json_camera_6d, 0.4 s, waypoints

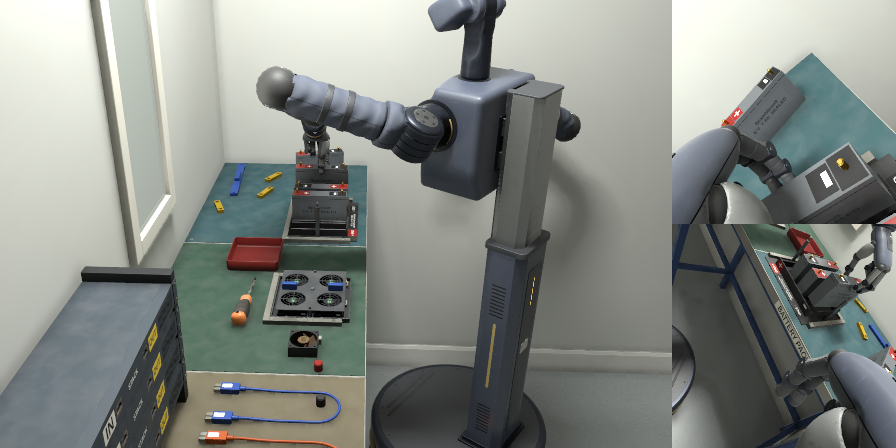R 371 -271 2169, -1 90 45, -81 26 -53, 60, tips 15 10 124, 24 84 125, 6 85 125, -10 40 66, -21 39 60. L -39 -165 1991, 0 90 44, -5 44 -90, 28, tips 14 -25 124, 23 -68 126, 7 -68 126, -11 -43 56, -22 -42 51. Base. Camera 874, 0 -90 -45
{"right": {"position": [0.371, -0.271, 2.169], "rotation": [0.586, 0.364, -0.724, -0.811, 0.257, -0.526], "gripper": 0.060, "thumb": [0.015, 0.010, 0.124], "index": [0.024, 0.084, 0.125], "middle": [0.006, 0.085, 0.125], "ring": [-0.010, 0.040, 0.066], "little": [-0.021, 0.039, 0.060]}, "left": {"position": [-0.039, -0.165, 1.991], "rotation": [0.999, 0.023, -0.046, -0.051, 0.440, -0.897], "gripper": 0.028, "thumb": [0.014, -0.025, 0.124], "index": [0.023, -0.068, 0.126], "middle": [0.007, -0.068, 0.126], "ring": [-0.011, -0.043, 0.056], "little": [-0.022, -0.042, 0.051]}, "base": [0.000, 0.000, 0.000]}

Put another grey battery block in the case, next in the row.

{"right": {"position": [0.372, -0.271, 2.169], "rotation": [0.586, 0.365, -0.724, -0.811, 0.256, -0.527], "gripper": 0.060, "thumb": [0.015, 0.009, 0.124], "index": [0.023, 0.085, 0.125], "middle": [0.006, 0.084, 0.125], "ring": [-0.010, 0.041, 0.066], "little": [-0.021, 0.039, 0.059]}, "left": {"position": [-0.039, -0.155, 1.994], "rotation": [0.999, 0.025, -0.046, -0.052, 0.440, -0.896], "gripper": 0.013, "thumb": [0.020, -0.062, 0.108], "index": [0.021, -0.049, 0.120], "middle": [0.006, -0.049, 0.117], "ring": [-0.010, -0.042, 0.056], "little": [-0.022, -0.042, 0.051]}, "base": [0.000, 0.000, 0.000]}
